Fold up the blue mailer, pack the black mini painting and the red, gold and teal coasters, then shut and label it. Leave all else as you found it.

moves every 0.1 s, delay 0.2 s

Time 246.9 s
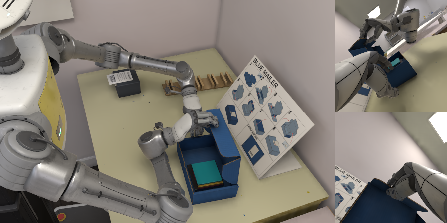C545 R540710448595525519525403503000t517544634i526557636m507557635r489558630e500698355 L526752475510586450484551585060t512487634i524412635m507410635r489411631e437706541

R499504499498500501500t500499500i501499500m498499500r500499500
R498507499497499501500t500499500i500500499m499500500r500500499
R498510498496499502500t500499500m499500500r500501500
R497511498495499502500t500499500i499500499m499500499r500501500 Lm499509500
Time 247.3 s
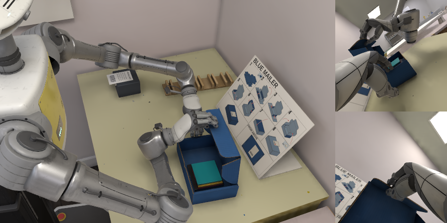C545 R540711448595526519525403505001t517541634i527559636m506559636r489558630e500698355 L526752475510586450484551585060t512487634i524412635m507410635r489411631e437706541

R497511498495498502500t500498500m500500499r500502500 Lm499509499
R498512497495498502500t499495500i499503499m500503499r500505500
R499512497496499504500t500497500i499501499m500500499r500503500
R500512498496500507500t499494499i498502498m500503498r500506501 Lm499509500
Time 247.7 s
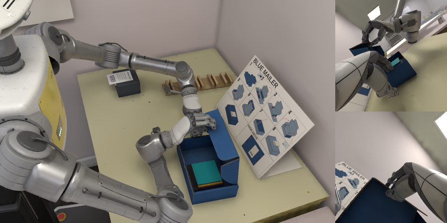C545 R538714447594529519527404512009t517539634i527564636m505564636r489560630e500699353 L526752475510586450484551585060t512487634i524412635m507411635r489411631e437706541

R501511499497500510500t499494500i498504498m501504498r500508501
R503511499497500512500t498490500i498507498m501507498r500511501e502498495
R505509499497500514500t498490500i498509498m502508498r500511500e503496495
R508507500497500514500t498489500i497510498m502509498r500511500e503495495
